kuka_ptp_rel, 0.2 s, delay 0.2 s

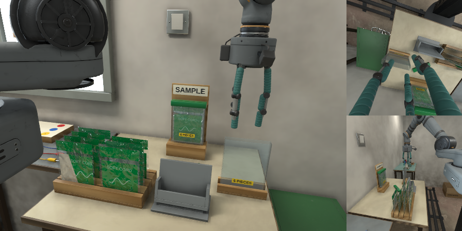R joints 53 -9 38 91 -17 62 -118, 443 -406 1041, -1 1 -100, -84 54 2, 62. Torso joints 869. Camera -135 -344 1233, 93 19 -32, 21 -98 2

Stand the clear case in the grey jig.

PTP_REL {A1 -0.15, A2 -0.40, A3 3.77, A4 -5.06, A5 -0.78, A6 2.06, A7 -8.54}
GRIP(59.9)
